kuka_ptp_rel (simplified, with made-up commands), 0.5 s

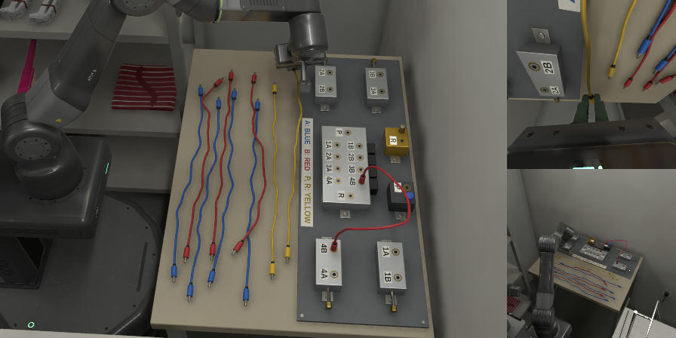R joints -19 47 58 31 73 89, 631 256 870, -10 48 -87, -98 -20 0, 10. Torso joints 329. Base. Camera 584 -811 1948, -3 57 -82, 100 5 0

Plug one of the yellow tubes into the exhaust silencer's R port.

PTP_REL {A1 -2.08, A2 -0.52, A3 -4.70, A4 -14.99, A5 8.43, A6 -7.12}
GRIP(0.0)
